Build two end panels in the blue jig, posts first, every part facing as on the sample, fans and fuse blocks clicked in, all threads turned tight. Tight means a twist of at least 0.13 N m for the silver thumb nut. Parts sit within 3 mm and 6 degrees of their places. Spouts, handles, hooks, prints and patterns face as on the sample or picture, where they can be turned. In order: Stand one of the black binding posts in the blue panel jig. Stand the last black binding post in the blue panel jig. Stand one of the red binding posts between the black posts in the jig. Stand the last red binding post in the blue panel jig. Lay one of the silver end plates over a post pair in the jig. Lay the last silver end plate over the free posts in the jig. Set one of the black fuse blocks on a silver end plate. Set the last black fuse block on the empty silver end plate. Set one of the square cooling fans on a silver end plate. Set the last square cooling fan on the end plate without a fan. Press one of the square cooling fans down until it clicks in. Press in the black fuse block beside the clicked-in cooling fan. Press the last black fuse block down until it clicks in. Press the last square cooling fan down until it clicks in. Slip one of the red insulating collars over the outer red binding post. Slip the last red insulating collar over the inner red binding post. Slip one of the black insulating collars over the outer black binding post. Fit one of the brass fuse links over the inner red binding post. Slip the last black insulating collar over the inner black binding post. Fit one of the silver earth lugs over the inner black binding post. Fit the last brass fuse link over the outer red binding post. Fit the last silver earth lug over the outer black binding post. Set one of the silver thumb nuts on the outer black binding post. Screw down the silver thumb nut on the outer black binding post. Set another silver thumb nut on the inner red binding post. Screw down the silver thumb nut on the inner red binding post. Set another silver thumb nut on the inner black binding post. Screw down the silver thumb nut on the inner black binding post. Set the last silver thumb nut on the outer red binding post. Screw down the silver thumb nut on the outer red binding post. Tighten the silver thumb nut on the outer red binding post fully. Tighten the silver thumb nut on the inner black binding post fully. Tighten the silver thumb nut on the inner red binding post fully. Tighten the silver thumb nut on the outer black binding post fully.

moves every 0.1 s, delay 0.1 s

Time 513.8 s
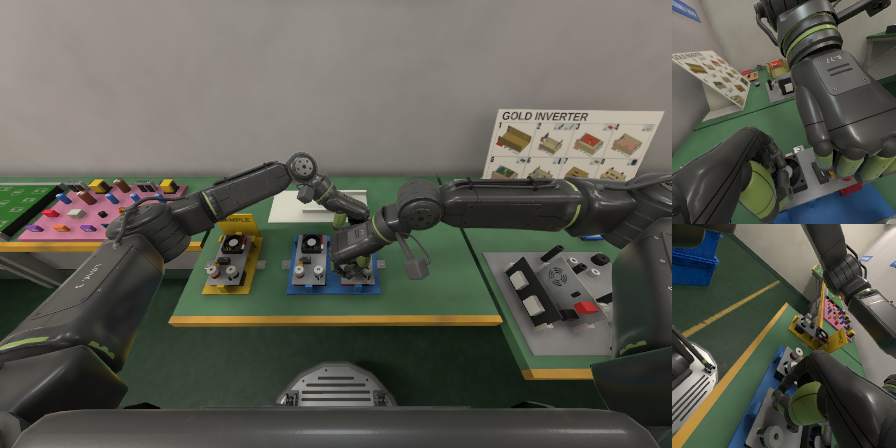C549 R505610312499600500400499504000t523544621i518556624m506544568r490541560l479540555e603552299 L511614332514591460401513495000t517461605i519444608m506456574r490460566l479461560e421574310 E500550

R502499507501516500500t494506498i501490496m500500501r500500501l500500501 Lt499505504
R502500507501515500500t495515493i503481491m500500497r500500497l500500498
R502500506501511500500t495513494i503483493m500500497r500500497l501500497
Rt494509496i500486494m500500497r500500497l501501498 Lt499506504
R502499504t493507497i497487494m500500497r500500497l501501498
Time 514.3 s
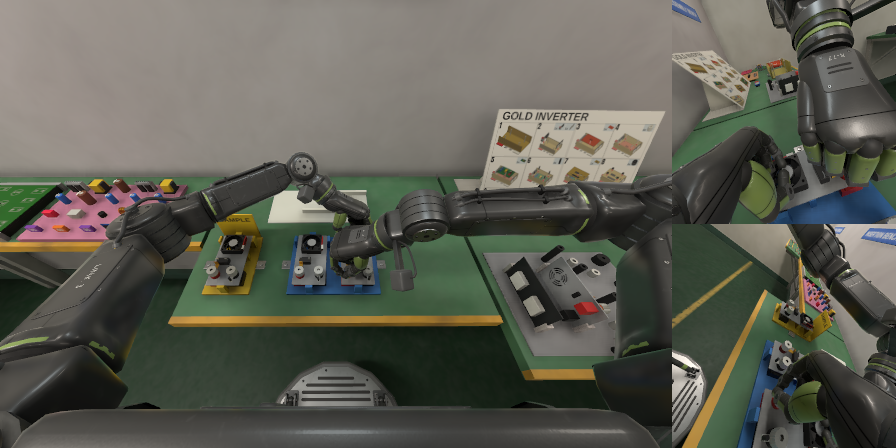C549 R505610312499600500404499527000t524549620i521554624m506543570r490540562l479539556e604552298 L512614332514590460401513495000t518461605i519444608m506456574r490460566l479461560e421574310 E500550

Rt494504498i500489495m500500497l500500498
Rt495503499i501490496l500500498
R503499506501498499500t494498501i500494498l501500500e500493501
R503499506501496499500t493488503i499504500m500500502r500500503l500500502e501495500
R504499506501494500500t493479504i498512501m500501504r500499504l501498503e501497499
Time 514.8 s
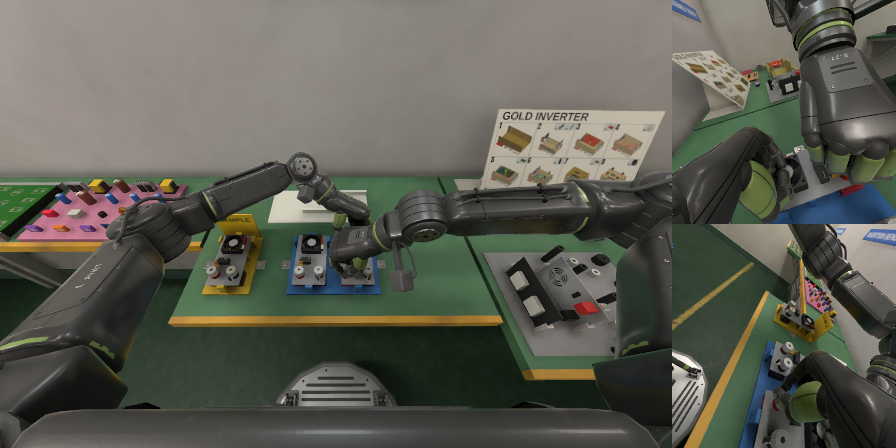C549 R505610312499600500403499523000t522549620i517554624m507543567r490540560l479540554e603551299 L512614332514591460401513495000t518461605i519444608m506456574r490460566l479461560e421574310 E500550

R504498506501494500500t492477505i497514502m500500504l500499505
R504492505501495499500t490474505i498512502r500500502 Lt499507504
R505483504501497499500t487472505i499504501m500500502r500500502
R509481504501490500500t485472504m500500502 Lt498507504
R511486501500478500500t494491501m500500502r500500502
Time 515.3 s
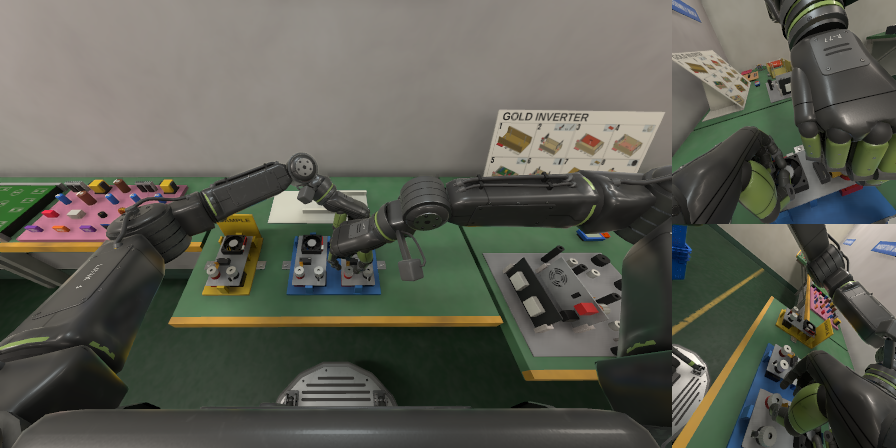C549 R507604313499600501401499511021t513520625i515568626m507544572r490539564l479539559e604548297 L511614332514590460401513495000t519463605i519444608m506456574r490460566l479461560e421574309 E500550

R512491499500471500500t501504500m500500502r500501501 Lt497505504
R512494499500468500500t504509500r500501501
R512497499500467500500 Lt497504503
R512499499500467500500t502504500
R511501499500470499500 Lt497503503
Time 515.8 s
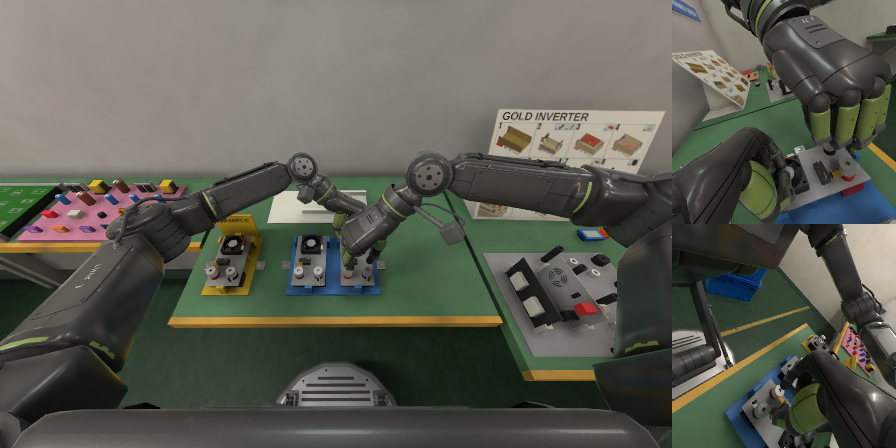C549 R513602312499600501408500461016t514525625i515568626m507544574r490540566l479539559e604551297 L511614332514590460401513495000t518463605i519444608m506456574r490460566l479461560e421574309 E500550

R510503500500475499500e489504508
R507505500500482500500e492501506
R504507500501490500500 Lt497503503
R502506499501495500500 Lt496503503
hold
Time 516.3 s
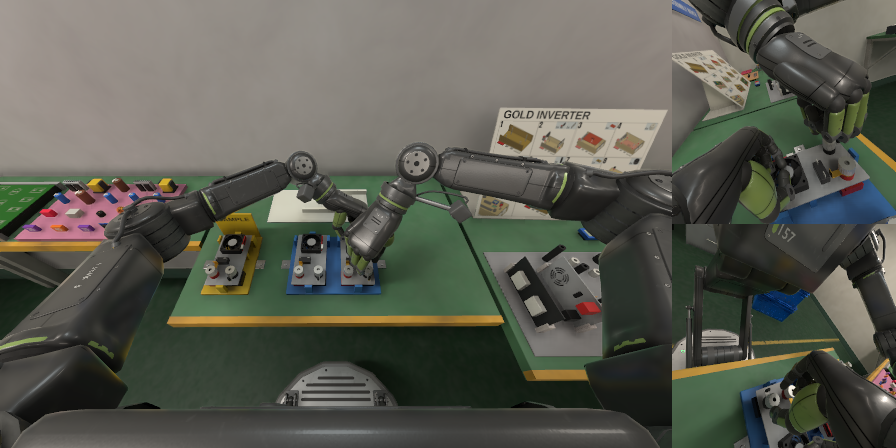C549 R517604312499600501427500432014t515526625i515568626m507544574r490540566l479539559e600552301 L511613332514590460401513495000t518462605i519444608m506456574r490460566l479461560e421574309 E500550

hold
hold
R500505499
R500510499
R499511500
R499509500
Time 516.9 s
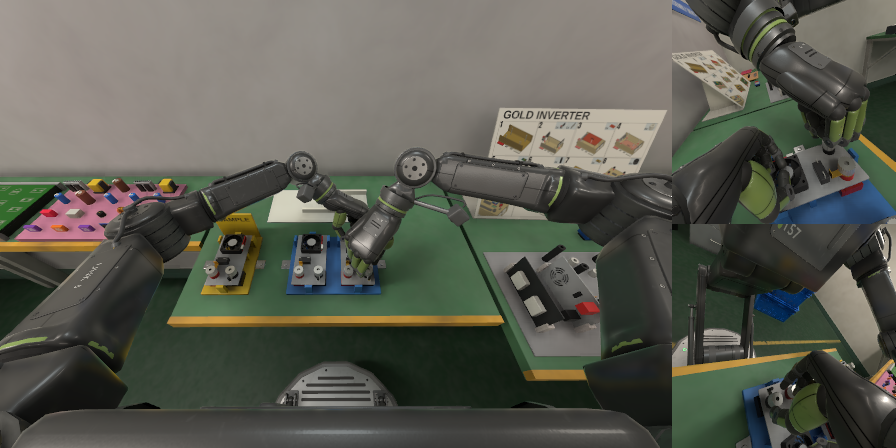C549 R517607312499600501427501431014t515526625i515568626m507544574r490540566l479539559e599555301 L511613332514590460401513495000t518462605i519444608m506456574r490460566l479461560e421574309 E500550

R500505500
hold
hold
R500500499
Rt500507500i500494500
R500499499500501499500
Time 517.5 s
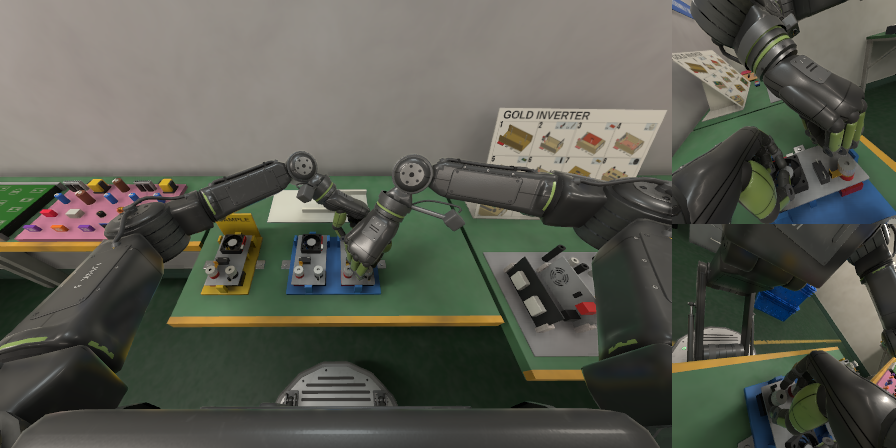C549 R517609312499600501427500431014t515526625i515567626m507544574r490540566l479539559e599555301 L511613332514590460401513495000t518462605i519444608m506456574r490460566l479461560e421574309 E500550

Ri501493500
Rt500503499i500497499
R500499499500501500500t501508498i501493498m500500499r500500499l500500499
Rt501513496i502489496m500500497r500500497l500500497
R500499500500503500500t501515495i502487496 Lt496503503
R500499500500515501500m500500497r500500497
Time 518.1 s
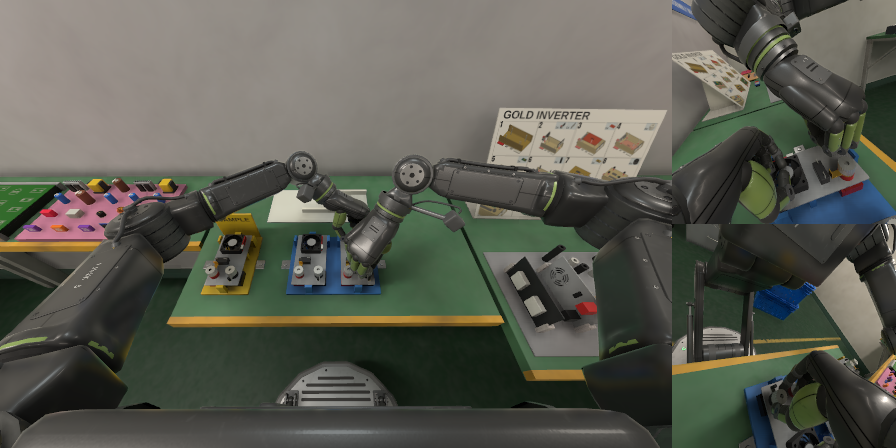C549 R517609312500600501426501433006t515531625i515562626m507544573r490540565l479539558e599555301 L511613332514590460401513495000t518462605i519444608m506456574r490460566l479461560e421574309 E500550

R500499499500528501500t501515496i502486496m500500497r500500497l501501498
R500499499500534500500t502514496m500500497l501501498e521493483
R500499500500535500500i502487496m500500497r500500497l501501498
R500499500500536501500t504515496m500500497r500500497l500500498
R500499500500536501500 Lt497502503
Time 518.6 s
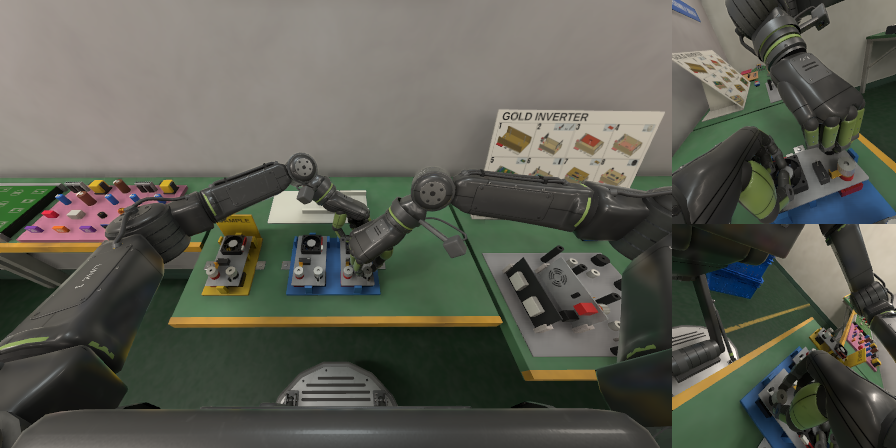C549 R517610313500600501402500481006t513532625i515561626m507544568r491540560l479540554e610554292 L511614332514590460401513495000t517462605i519444608m506456574r490460566l479461560e421574309 E500550

R500499500500536500500m500500497r499501498l500500498
R499499500500536500500
R499499499500536500500m500500497r499501498l500501498
R500499500500533500500e499502501
R499499500500521501500
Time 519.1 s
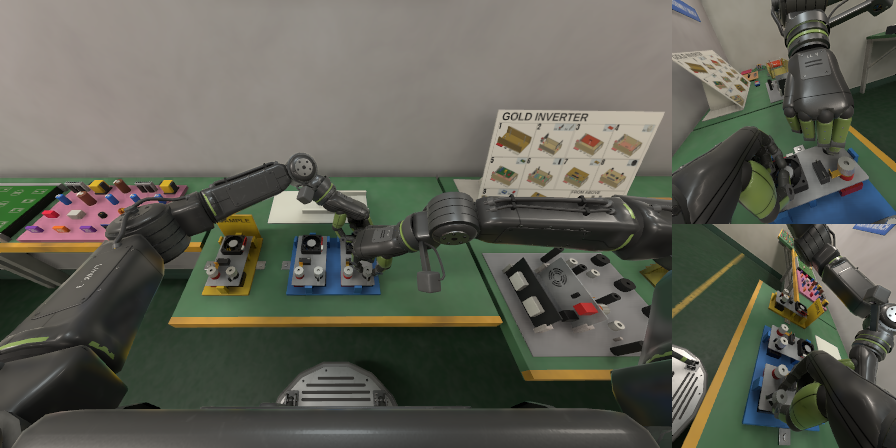C549 R517610313500600501408500539006t513532625i516561626m507544564r490541557l479540552e613553289 L511614332514590460401513495000t517462605i519444608m506456574r490460566l479461560e421574309 E500550

R499499500500508500500t505515495m500501499r500502499l500501499
R500499500500502500500
Lt497503503
hold
hold
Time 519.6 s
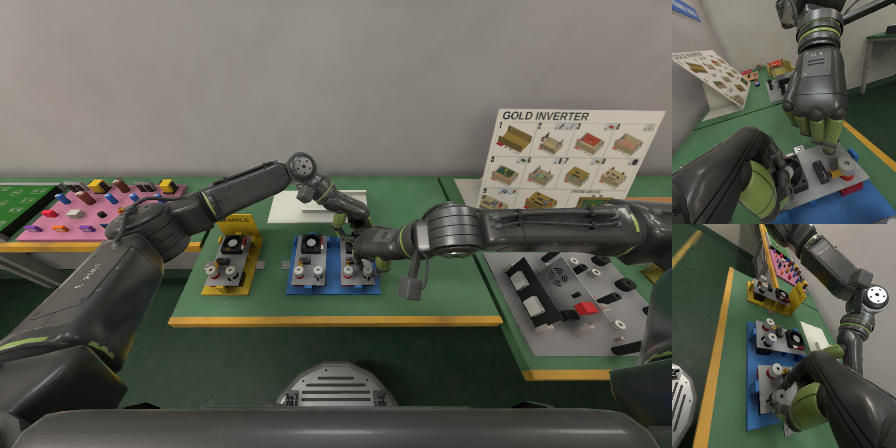C549 R517610313499600501417499556006t514532625i516561625m507545562r490543556l478542551e613553289 L511614332514590460401513495000t518462606i519444608m506456574r490460566l479461560e421574309 E500550

hold
R499498500
R498498499
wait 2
R499498499500499500500t503512497i501491497
R499498499500497500500t501504499i500497499
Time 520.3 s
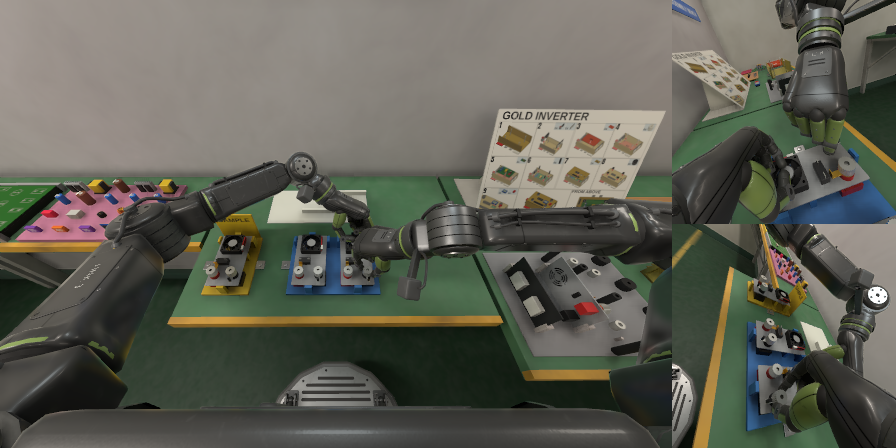C549 R517610313500600501417499556006t514531625i516561625m507545562r490543556l478542551e612553289 L511614332514590460401513495000t518462606i519444608m506456574r490460566l479461560e420574309 E500550

R499498500500496500500t500499500i500501500
R499498499500494500500t500497500i500503500
R500499499500483499500t501496500i500505500e501489501
R500500499500471499500t501496499i500506500m500499505r500500503l500498504
R500499500500465500500t501498500i500504500m500499504r500499504l500499503
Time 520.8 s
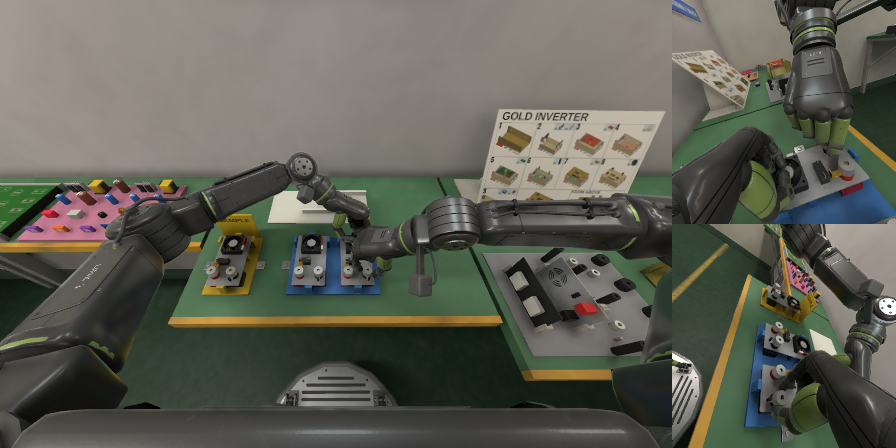C549 R517610313500600501407500538013t514527625i515565625m507545563r490543556l478542551e612551289 L511614332514590460401513495000t518462606i519444608m506456574r490460566l479461560e421575309 E500550

R500499500500464501500m499498508r500498507l501498506
R500499499500463500500t500501500m499499507r500499504
R499500498500460500500m500500503r500501504l500500503
R499499499500457500500m500500502r500500502l500500502
R500499499500456500500m500500502r500500502e475508521
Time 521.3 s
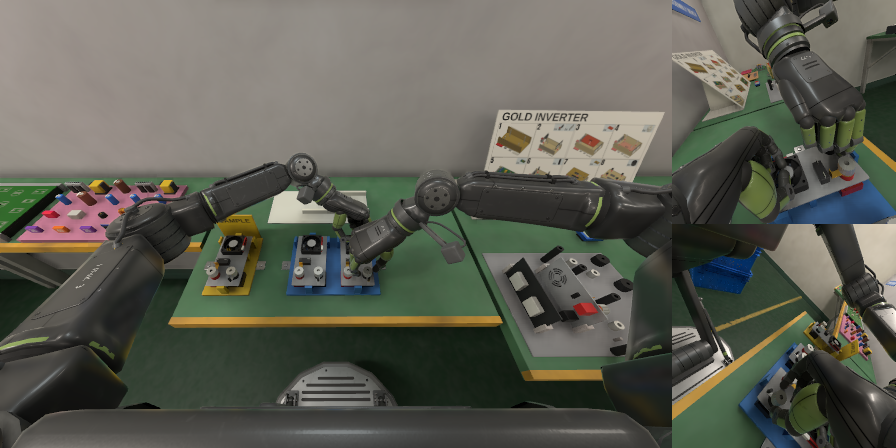C549 R516610313500600501405500470014t515526625i516568626m506543571r490542563l478540557e608551294 L511614332514590460401513495000t518462606i519444608m506456574r490460566l479461560e421574309 E500550

R500499499500461500500m500500502l501499502
R500499499500478500500m500501502r500499501
R500500499500493500500r500499501
Rr500499501 Lt497504503
hold
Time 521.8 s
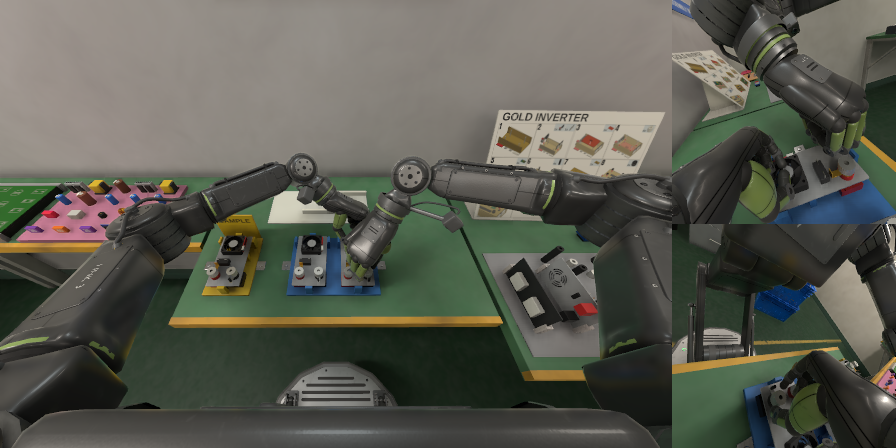C549 R516610312500600501427500431014t515527624i516568626m506543574r490540565l479539559e599554301 L511614332514590460401513495000t518462606i519444608m506456574r490460566l479461560e421574309 E500550

R500499500r500500501
Rt500503500i499497500
Rt500505500i500495500
Rt500505500i500495500
R501500500500501500500t500505500i500494500
Rt500499500i500494500
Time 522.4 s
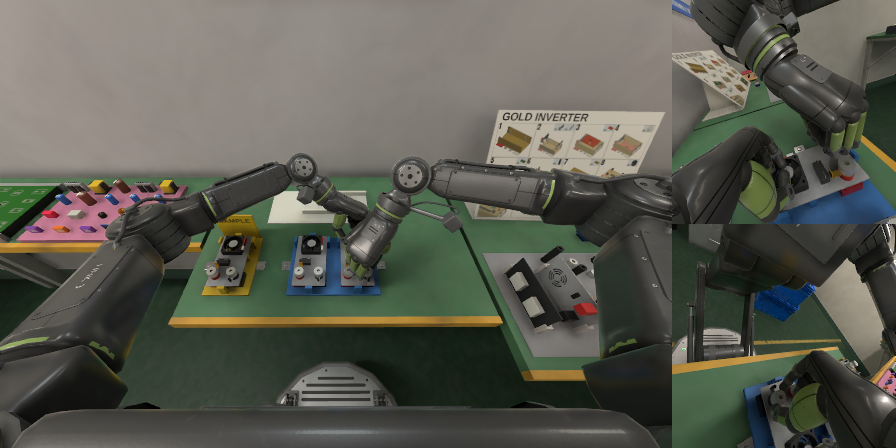C549 R516610312500600501427500432009t515530625i515563626m506544574r490540566l479539559e599554301 L511614332514590460401513495000t518462606i519444608m506456574r490460566l479461560e421574309 E500550

R500500499500501500500t500503499i500497499
R500499499500501500500t501508497i501492497m500500498r500500498l500501499
R500499500500511500500t502514496i502489496m500500497r500500497l501500497
R500499500500525500500t502514496e516495488
R500499499500533500500i502488496m500500497r500500497l501500497
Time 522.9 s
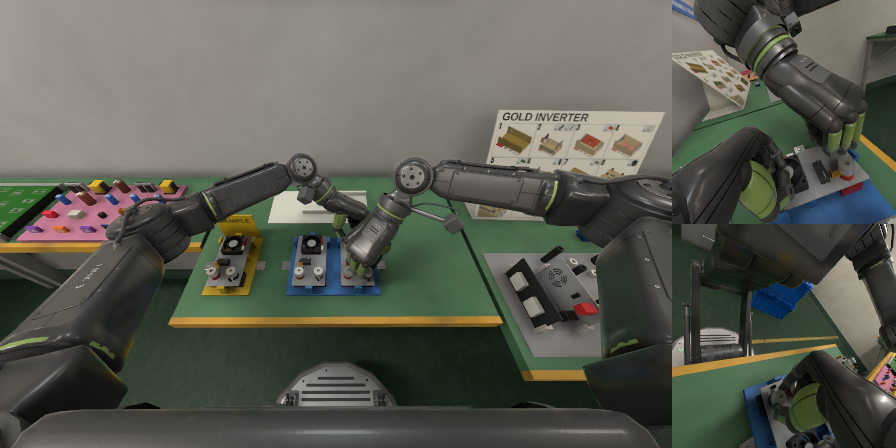C549 R517610312500600501422500437006t515531624i515561625m507544572r490540565l479539558e601554300 L511614332514590460401513495000t518462605i519444608m506456574r490460566l479461560e421574309 E500550

R500499499501536500500m500500497r500500497 Lt496504502
R500499499501536500500m500500497l500500498e518490484
R500499499500536500500m500500497r500500497l500500498
R500499500500536500500
R500499499500535501500m500500497r500501497l500501498
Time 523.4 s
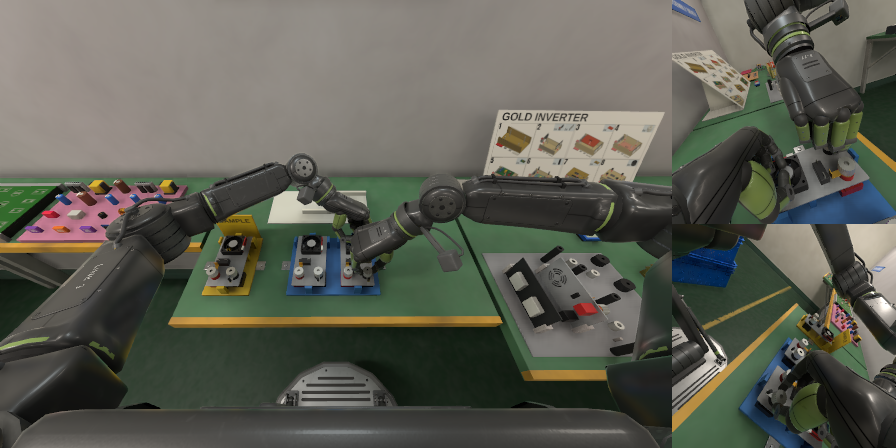C549 R517610313500600502400500497006t514531624i516561625m507544568r490540561l479539555e610549292 L511615332514590460401513495000t517462605i519444608m506456574r490460566l479461560e421575309 E500550

R500499499500536501500
R499499499500536500500t504513496m500500497r500501498l500501498e500502501 Lt497503503
R499499500500526500500
Rt506513496m500501498r499501498l500501499
R500499500500503500500
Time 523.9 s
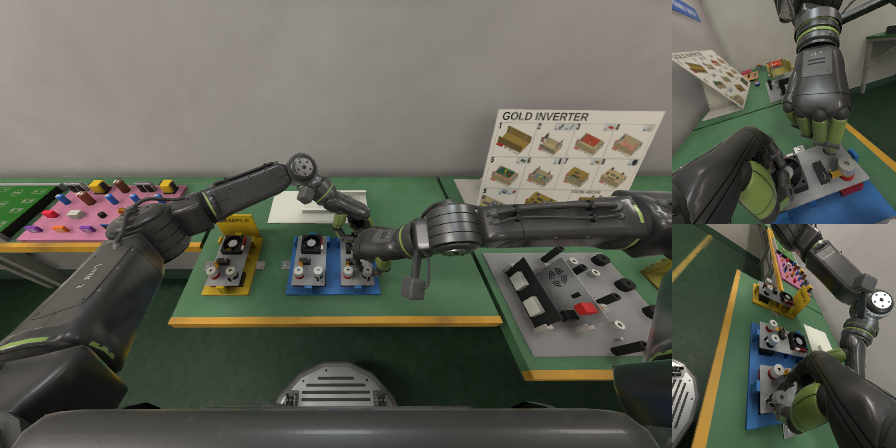C549 R517610313500600501416499555006t512531624i516561625m507544564r490541557l479540552e612549290 L511614332514590460401513495000t517462605i519444608m506456574r490460566l479461560e421574309 E500550

hold
Rt507514496i501489496r500502499l500501499
Rt507512497i501490497r500501500
R499499499500499500500t503505499i501495499
R499499499500498500500t499500500i500501500r500499500l500499501
R499499499500497500500t500498500i500503500r500499500 Lt497503504
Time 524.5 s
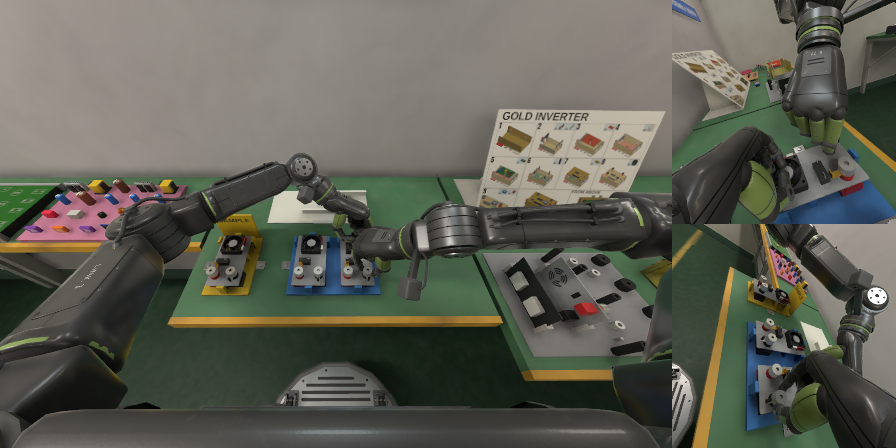C549 R517610313500600502417499555007t512531624i515561625m507545563r490543556l478542551e612549290 L511614332514590460401513495000t517462605i519444608m506456574r490460566l479461560e421574309 E500550

R500499500500496500500t500496500i500504500
R500499499500487499500e499490500
R500500499499475499500
R500500500500468500500t502500500i500502500m500499504r500499502l501499503
R500499501500466500500i499501500m500498507r500499506
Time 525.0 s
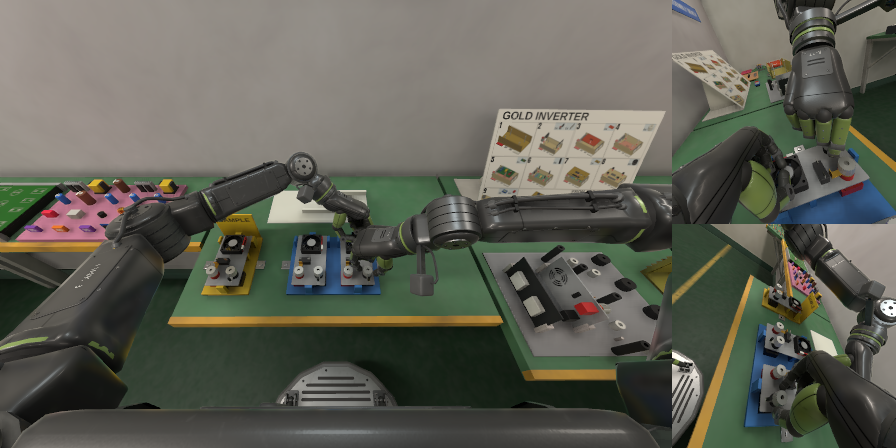C549 R517610313500600501407500536014t511527624i516565625m507545563r490542556l478541551e612545290 L511614332514590460401513495000t518462605i519444608m506456574r490460566l479461560e421574309 E500550

R500499500500464500500t502500500i499501500m500498508r500499505
R500499499500462500500t502500500m499500506l501499505
R500499498500460500500m499501504r500500502
R500499498500458500500m500500502r500500502e479510520
R499499499500459500500m500500502r500500502l500500502
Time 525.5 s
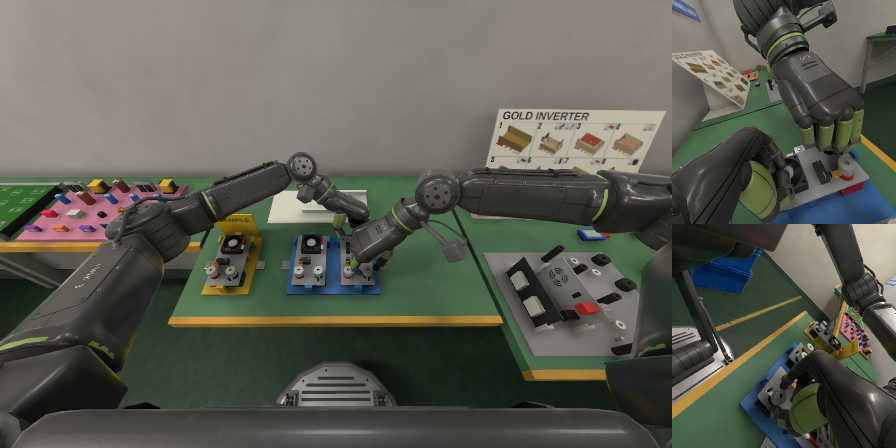C549 R517609313500600501405501470013t514527624i515567625m506543572r490540562l479539557e606548295 L511614332514590460401513495000t518462606i519444608m506456574r490460566l479461560e421574309 E500550

R499499499500473501500r500500502 Lt496503503
Rr500500502
Rr500500502
Lt496504503
hold
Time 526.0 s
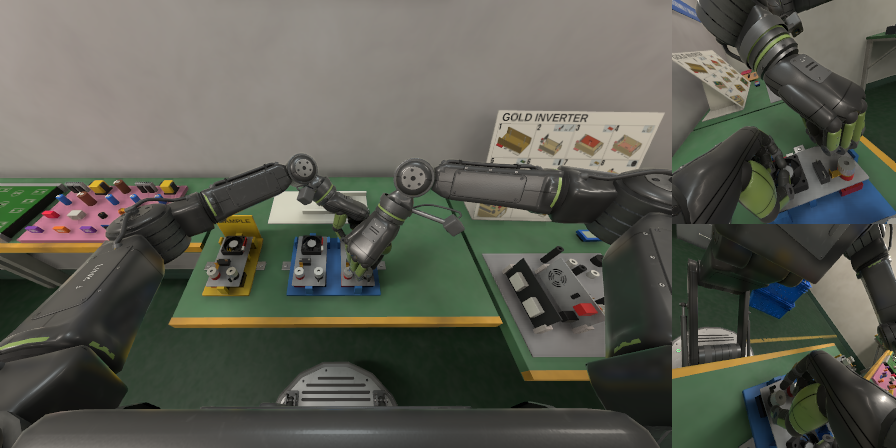C549 R516610312499600501423500436013t515527624i515567625m506543574r490540566l479539559e600552301 L511615332514590460401513495000t517462606i519444608m506456574r490460566l479461560e421575309 E500550

hold
R501500500
Lt497504503
hold
R500500500
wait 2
Rt500504500i500495500
hold
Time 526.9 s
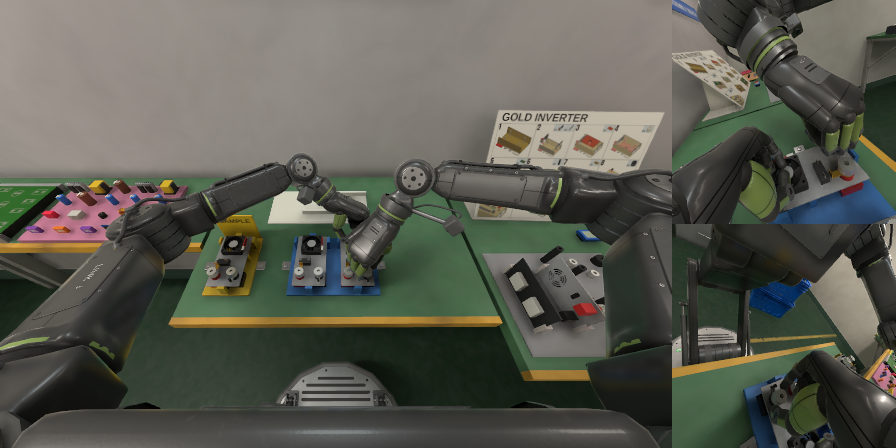C549 R517611313499600501423500436013t515527624i515567625m506543574r490540566l479539559e600552300 L511615332514590460401513495000t518462606i519444608m506456574r490460566l479461560e421575309 E500550

Rt500504500i500494500
Rt500504500i501494500
Rt500499500i500498499
Rt501509497i502490496m500500499r500500499l500500499
Rt502519493i503480492m500500497r500500497l501500497
Rt503527489i505473488
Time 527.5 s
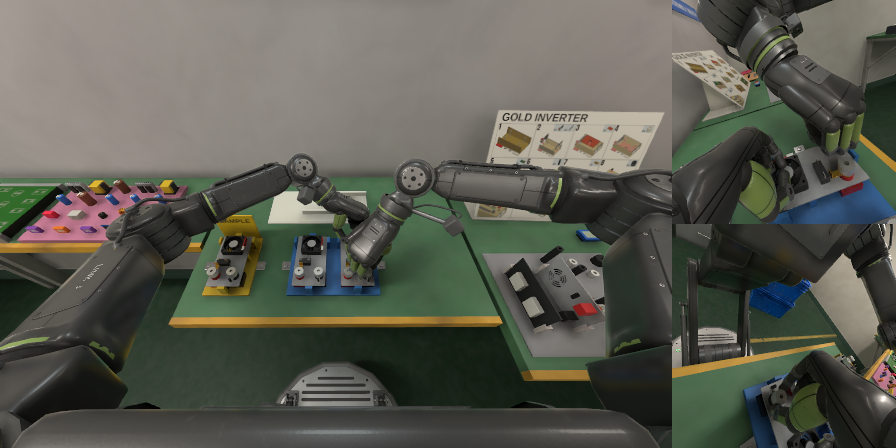C549 R517611313499600501423500436006t515531624i516561625m506543574r490540565l478539559e600552300 L511615332514590460401513495000t518462606i519444608m506456574r490460566l479461560e421575309 E500550

Rm500500497r500500497
Rm500500497r500500497l501500498
Rm500500497l501500498
Rm500500497r500500497l500500498
Rm500500497r500500497l500500498
hold
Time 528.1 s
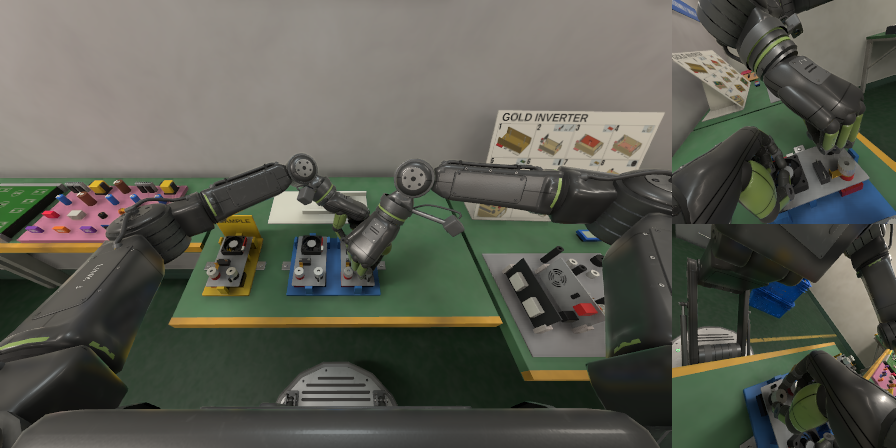C549 R517611313499600501423500436005t515533623i516560625m506544568r490540561l479539555e600552300 L511615332514590460401513495000t518462606i519444608m506456574r490460566l479461560e421575309 E500550

Rt503525490m500500497r500501497l500501498 Lt497505503
R500498498
hold
Rm500501498r499501499l500501499
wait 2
R500498499500505499500r500502499l500501499
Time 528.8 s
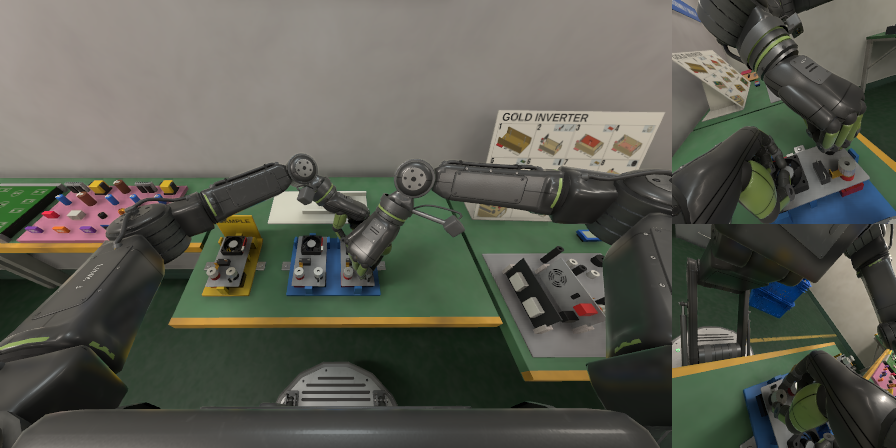C550 R517611312499600501423500436005t515532624i516560625m506545563r490541557l478541552e600552300 L511615332514590460401513495000t518462605i519444608m506456574r490460566l479461560e421575309 E500550

R500498499500511499500e507495496
R500498498500514500500
R500498499500515501500 Lt497504503
R500498499500515500500
R500498499500514500500
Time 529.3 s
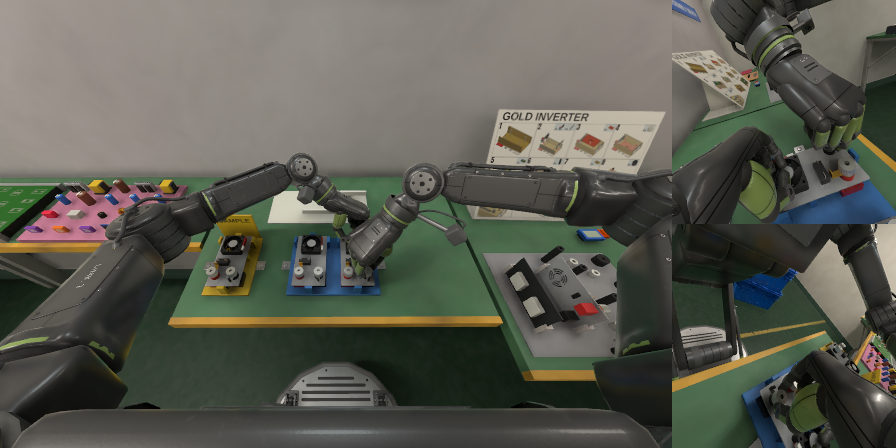C549 R517610312500600501411500454005t512533623i516560625m507545563r490543556l478542551e604550297 L511614332514590460401513495000t518462605i519444608m506456574r490460566l479461560e421574309 E500550

R500498499500514500500t508525490e508493493
R500498500500515500500
R499498500500515500500 Lt496503503
R500498500501514500500t510525490
R500498500501514500500
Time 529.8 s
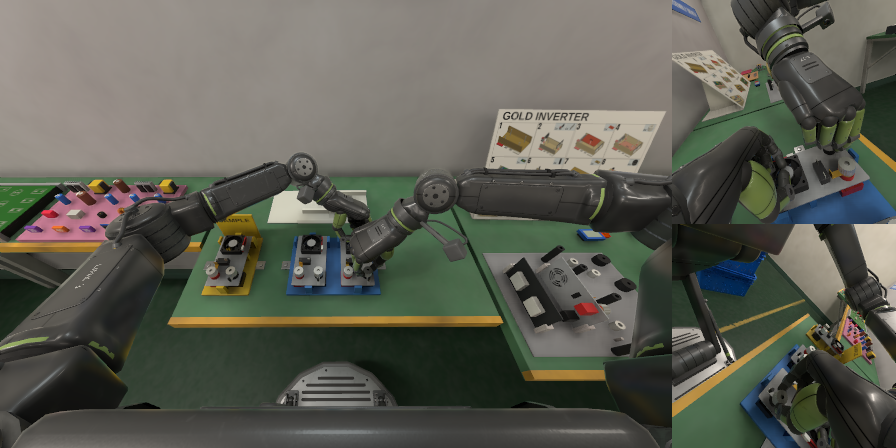C549 R517610312500600501403500476005t511533623i517560625m507545563r490543556l478542551e607547294 L511614332514590460401513495000t518462605i519444608m506456574r490460566l479461560e421574309 E500550

R500498500500514500500
R500498500500514500500t511526490
R500498500500515500500
R500498499500515500500e503491496
R500498499500514500500t512526489
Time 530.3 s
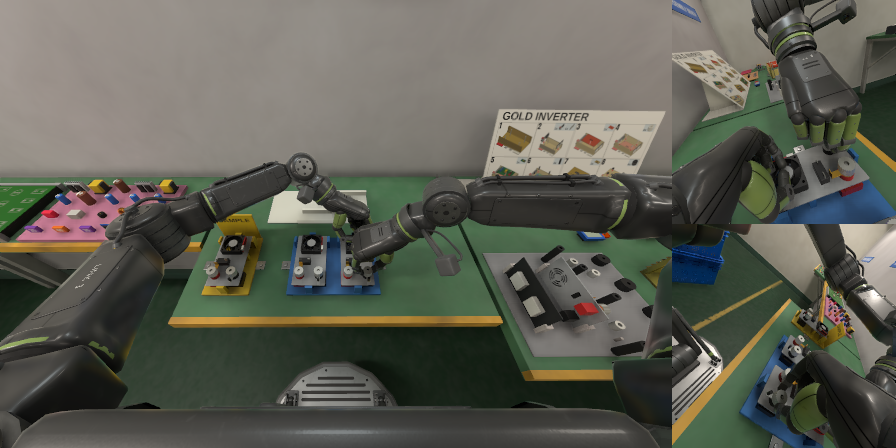C549 R517610313500600501400500502005t511533623i517560625m507545563r490543556l478542551e610545291 L511614332514590460401513495000t517462605i519444608m506456574r490460566l479461560e421574309 E500550

R500498499500508500500
R500498499500503500500
hold
Lt497503503
R500498499500502500500t513527489i503476489
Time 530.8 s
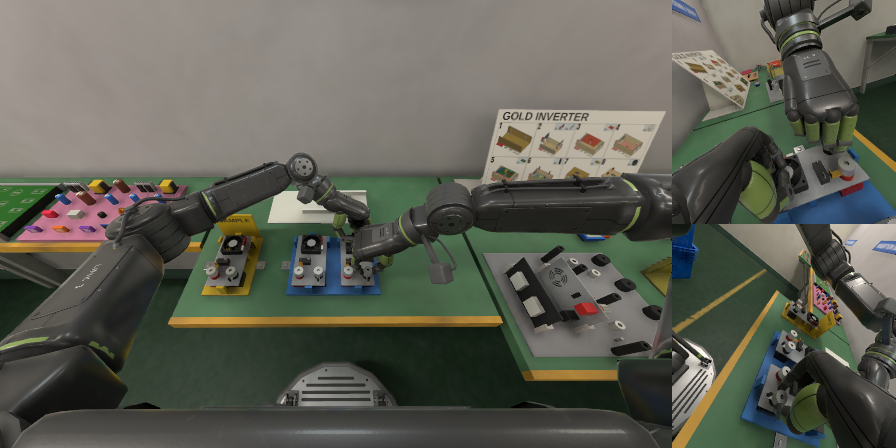C549 R517610313500600501401499515005t511533623i517560625m507545563r490543556l478542551e611543290 L511614332514590460401513495000t517462605i519444608m506456574r490460566l479461560e421574309 E500550

R500498499500507500500
R500498499501512500500t514527489
R500498499500515500500
R499498499500515500500
R499498499500510500500t515526489i502475489
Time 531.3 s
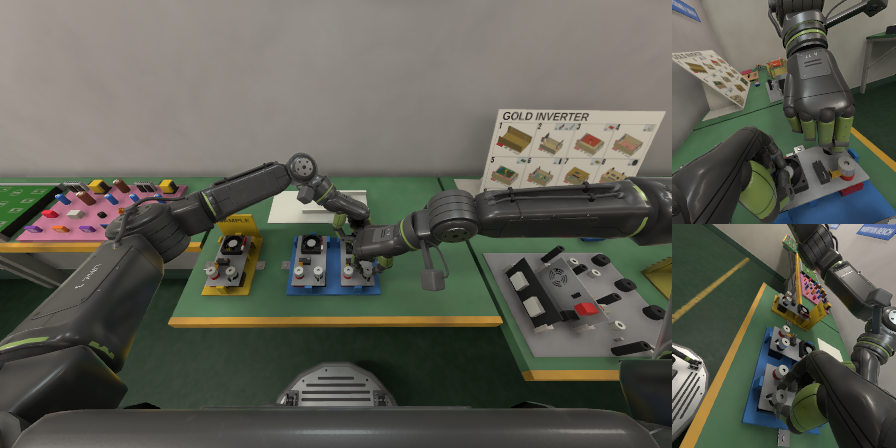C549 R517610313499600501405499532005t512533623i518560625m506545563r490543556l478542551e611543290 L511614332514590460401513495000t518462605i519444608m506456574r490460566l479461560e421574309 E500550

hold
hold
R499498499500506500500
R500498499500512500500t516527488
R500498499500515500500e499501501
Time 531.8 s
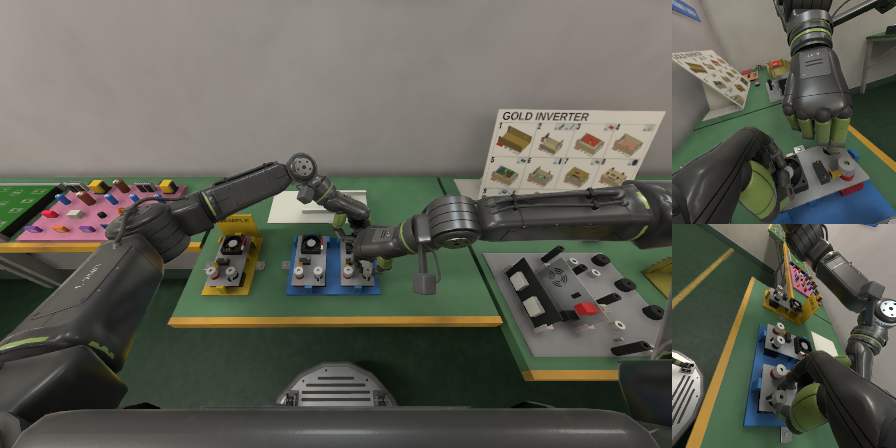C549 R517610313499600501410499544005t513532624i518560625m507545563r490543556l478542551e612545289 L511614332514590460401513495000t518462605i519444608m506456574r490460566l479461560e421574309 E500550

R499498499500514500500
R499498499500509500500
hold
hold
R499498499501499500500t512521492i502480492
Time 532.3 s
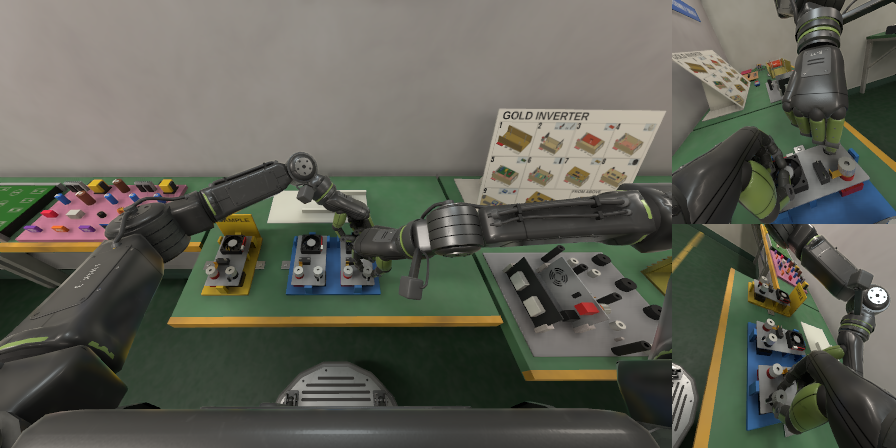C549 R517609313499600501417499555005t514532624i518560625m507545563r490543556l478542551e611545290 L511614332514590460401513495000t518462605i519444608m506456574r490460566l479461560e420574309 E500550

R499498499500498500500t504507498i500493498
R499499499500497499500t500499500i500501500
R499499499500495499500t500497500i499503500
R500499499500485499500t501495500i500505500e499487500 Lt497503504
R501499499500474500500t502496500i499506500m500499505r500498504l500498504
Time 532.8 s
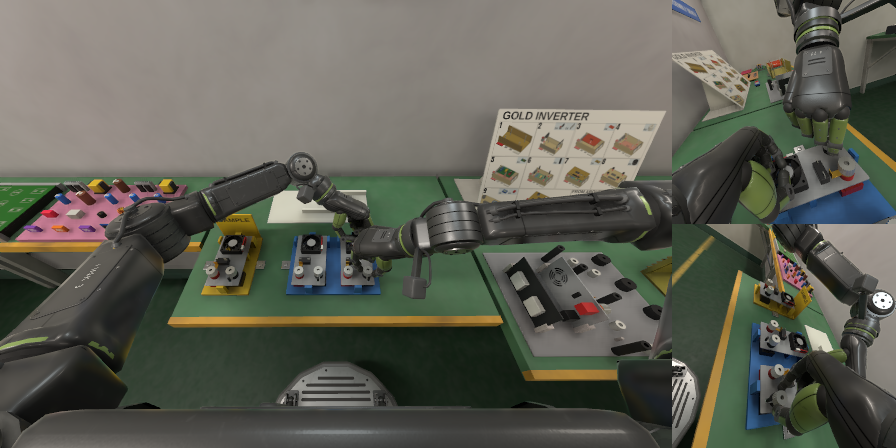C549 R517609312500600501410500544011t514529624i517563626m507545563r490543556l478542551e611542290 L511614332514590460401513495000t518462605i519444608m506456574r490460566l479461560e421574309 E500550

R500499500500469500500i498504500m500498507r500499503l500499503
R500500501500468500500t501499501m500498508r500498507l501498506
R499499500500467500500m500500506r500500504e496520507 Lt496504503
R499499499500466500500t500501500m500500502r500499503l500500503e495534509
R501499498500461500500m500501502r500500502l500500502
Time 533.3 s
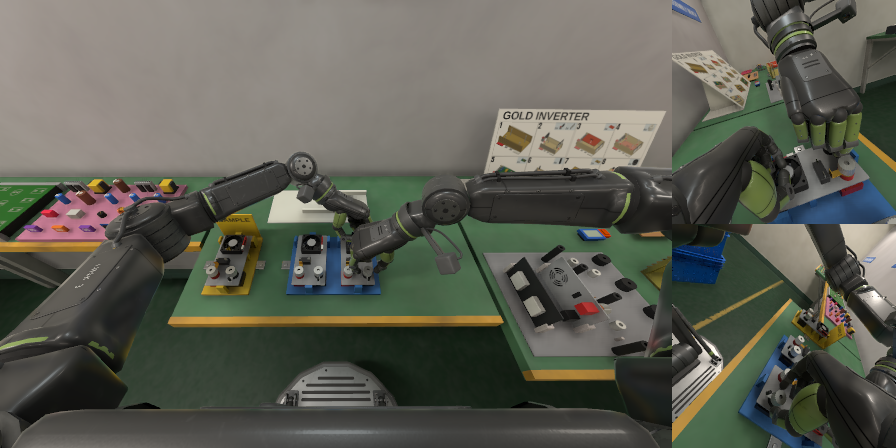C549 R516609313500600501400500492014t515526625i516567626m507543572r490541562l479539557e609543292 L511614332514590460401513495000t518461606i519444608m506456574r490460566l479461560e421574309 E500550

R501499499500455500500m500501502r500500502
R499500499500465500500r500500502l501499502 Lt497504503
R499499499500483501500r500500502l501500501
Rl501500501
Rr500499501
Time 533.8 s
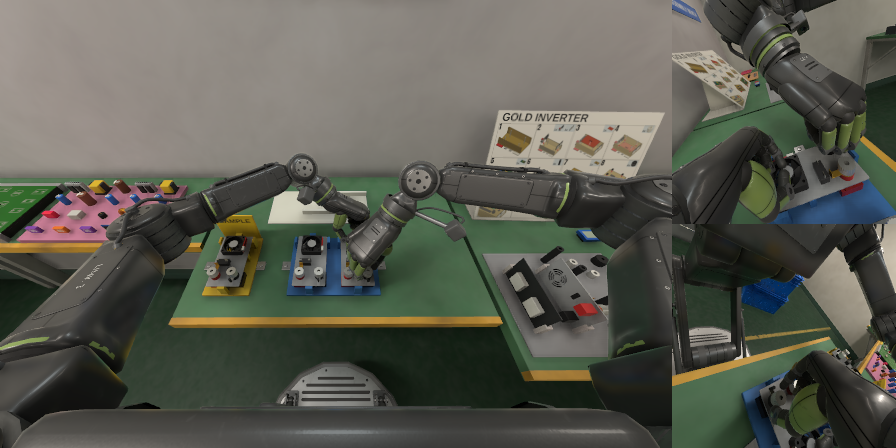C549 R517610312499600501419500442014t515527624i516567626m507544574r490541565l479539559e602553299 L512615332514590460401513495000t518462605i519444608m506456574r490460566l479461560e421575309 E500550

hold
Lt497505503
hold
R499500501
hold
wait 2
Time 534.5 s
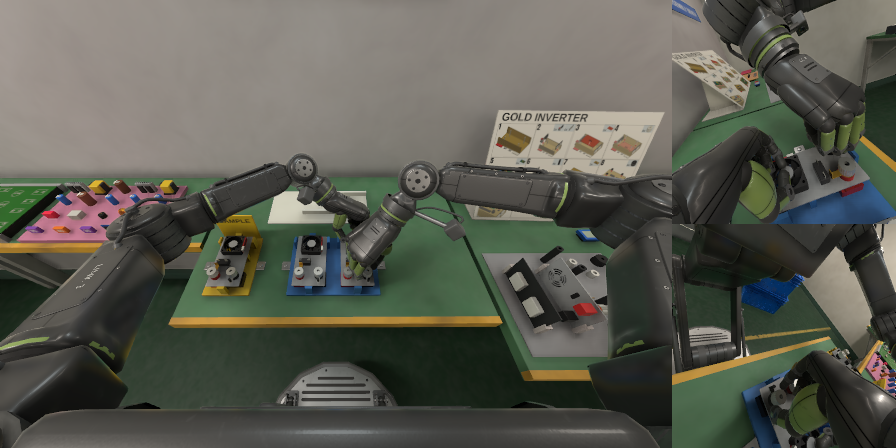C549 R516610313499600501418500442014t515527624i516567626m507544574r490540566l479539559e602553299 L511615332514590460401513495000t518462605i519444608m506456574r490460566l479461560e421575309 E500550

Rt500507500i500495500
Rt500509500
Rt500504500i500494500
Rt500498500i500494500
Rt501507498i501492498
Rt502519494i503483494m500500497r500500497l500500498
Rt503529488i504475488
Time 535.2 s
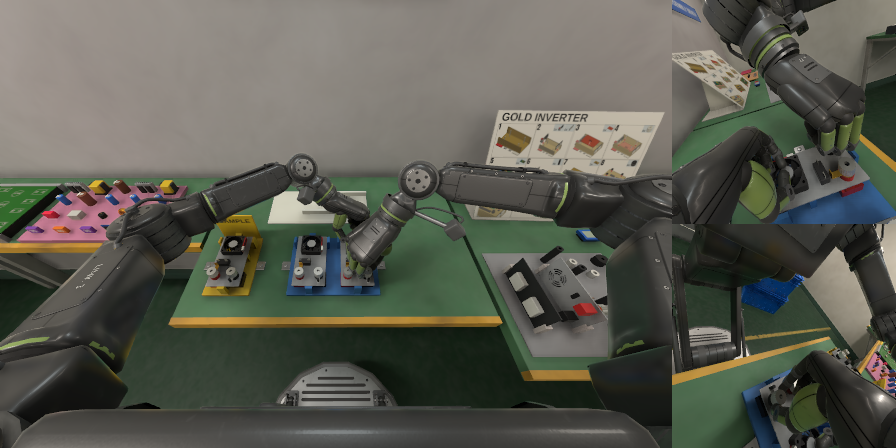C549 R516610313499600501418500442007t515530624i516561626m507544574r490540566l479539559e602553299 L511615332514590460401513495000t518462605i519444608m506456574r490460566l479461560e421575309 E500550

Rt503529488i504475488m500500497r500500497l501500497
Rt503529489i503474488m500500497r500500497
R501499497500500499500m500500497r500500497l501501498 Lt496504504
Rm500500497r500500497l500500498
Rm500500497r500500497l500500498
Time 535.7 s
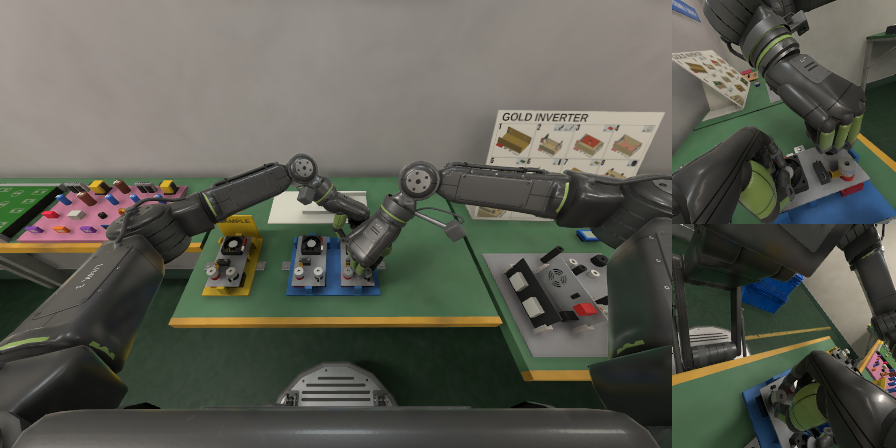C549 R517610312500600501418501443005t514532624i516560625m507544569r490540561l479540555e602553299 L511615332514590460401513495000t517462605i519444608m506456574r490460566l479461560e421575309 E500550

hold
Rt505529488m500500497r500501497l500501498
hold
Rm500500497l500501498
R499499499
Rm500501498r499501499l500501499
hold
Lt497504503
Rt505528488r500502499
R500499499500504500500
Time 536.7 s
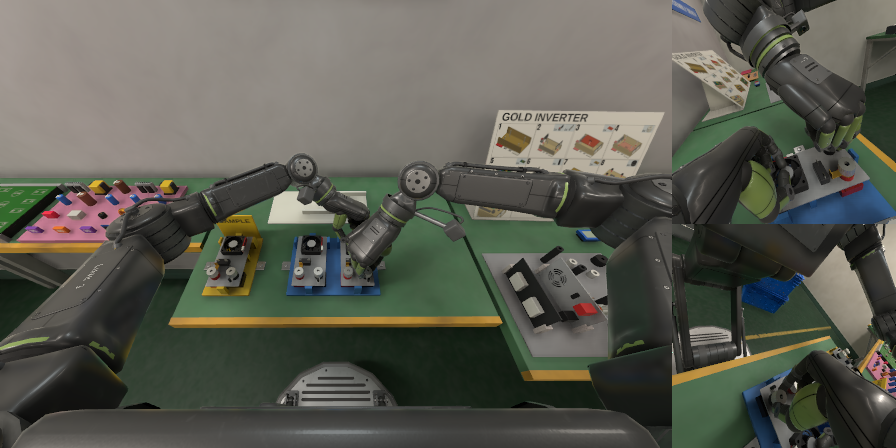C549 R516610312500600501418501443005t514532624i516560625m507545563r490542556l478541551e602553299 L511615332514590460401513495000t517462606i519444608m506456574r490460566l479461560e421575309 E500550

R500499499500510500500
R500499499500514500500
R500499499500515500500
R499499499500515501500
R499499500500515501500
